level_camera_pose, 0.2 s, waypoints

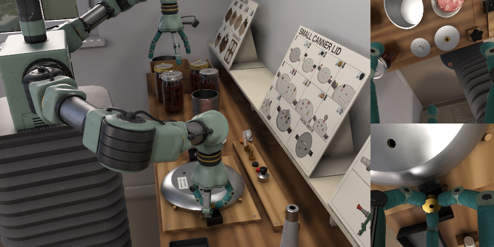R 34 643 827, 0 100 0, 72 0 -69, 18, tips 0 -18 131, 14 9 131, -14 9 131. L -65 374 1375, 0 100 0, 29 0 -96, 142, tips 0 82 147, 71 -41 147, -71 -41 147. Base. Camera 673, -2 43 90, 100 5 0
R508661457500600500572500431018t500500500i500500500m500500500 L484593594500600500529500404142t500500500i500500500m500500500 B500500500

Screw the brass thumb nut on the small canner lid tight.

R508660457500600500476500403003t500507496i490494492m510494492
